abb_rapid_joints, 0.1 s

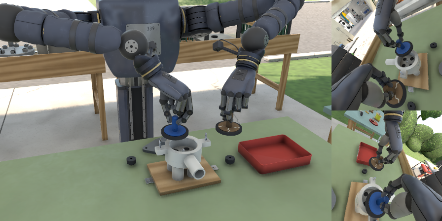R joints 105 33 -104 105 93 -45 12, 508 -6 187, 0 0 -100, 48 88 0, 9, tips 15 33 125, 23 58 125, 8 57 125, -10 43 56, -22 42 51. L joints 118 52 -124 114 95 -37 11, 508 154 175, 0 0 -100, -66 75 0, 8, tips 15 -35 124, 24 -56 126, 5 -59 125, -10 -41 57, -21 -41 52. Torso joints 700. Base. Camera 1221 -242 558, -87 26 -42, 28 96 0
T_ROB_R: MoveAbsJ [104.5,32.6,-104.2,105.4,92.6,-44.8,12.5], vmax, fine, tool0;
T_ROB_R: g_MoveTo 9.4;
T_ROB_R: Set_thumb [14.6,33.0,124.6];
T_ROB_R: Set_index [23.3,57.7,124.9];
T_ROB_R: Set_middle [7.5,57.2,125.1];
T_ROB_R: Set_ring [-9.8,43.0,55.6];
T_ROB_R: Set_little [-21.8,41.8,50.9];
T_ROB_L: MoveAbsJ [118.3,52.4,-123.7,114.3,95.0,-37.1,10.8], vmax, fine, tool0;
T_ROB_L: g_MoveTo 7.6;
T_ROB_L: Set_thumb [15.0,-34.9,124.3];
T_ROB_L: Set_index [23.8,-55.6,125.6];
T_ROB_L: Set_middle [5.2,-59.4,125.4];
T_ROB_L: Set_ring [-9.6,-41.2,57.0];
T_ROB_L: Set_little [-21.4,-40.7,51.7];
Set_torso [700.3];
Set_base [0.0,0.0,0.0];

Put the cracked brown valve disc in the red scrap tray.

T_ROB_R: MoveAbsJ [103.0,28.9,-105.2,103.6,89.5,-42.7,15.7], vmax, fine, tool0;
T_ROB_R: g_MoveTo 0.0;
T_ROB_R: Set_thumb [15.6,54.1,116.6];
T_ROB_R: Set_index [21.6,50.2,122.1];
T_ROB_R: Set_middle [5.9,45.0,118.3];
T_ROB_R: Set_ring [-10.0,42.4,56.1];
T_ROB_R: Set_little [-21.5,41.8,50.9];
T_ROB_L: MoveAbsJ [114.8,59.6,-123.1,113.4,96.4,-38.0,1.3], vmax, fine, tool0;
T_ROB_L: g_MoveTo 0.0;
T_ROB_L: Set_thumb [17.0,-56.1,116.1];
T_ROB_L: Set_index [21.4,-44.9,121.5];
T_ROB_L: Set_middle [5.2,-47.9,120.3];
T_ROB_L: Set_ring [-10.6,-42.2,56.0];
T_ROB_L: Set_little [-21.4,-41.7,50.7];
Set_base [-0.2,0.0,0.0];
